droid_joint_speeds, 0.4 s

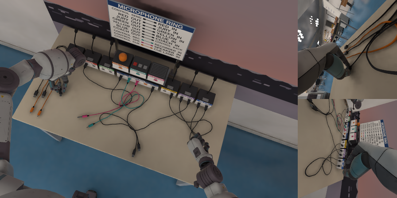R joints 109 94 -121 128 30 -23 -6, 558 -440 215, 62 -35 -71, 49 87 0, 11, tips 22 36 153, 23 80 155, 9 54 93. L joints 91 35 -121 61 -81 106 -42, 605 414 20, -50 -17 -85, 52 -84 -13, 2, tips 17 -41 153, 25 -72 155, 9 -54 90. Torso joints 545. Base. Camera 218 -181 1477, 34 5 -94, 34 -94 7

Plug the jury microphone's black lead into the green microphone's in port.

[0.00, 0.00, 0.00, 0.00, 0.00, 0.00, 0.00, 0.91, 0.000, 0.000, 0.000, 0.000, 0.000, 0.000, 0.000, 0.000, 0.000, 0.00, 0.00, 0.00, 0.00, 0.00, 0.00, 0.00, 1.00, 0.001, -0.010, -0.003, 0.001, 0.009, -0.003, 0.000, -0.001, -0.012, 0.000, 0.000, 0.000, 0.000]
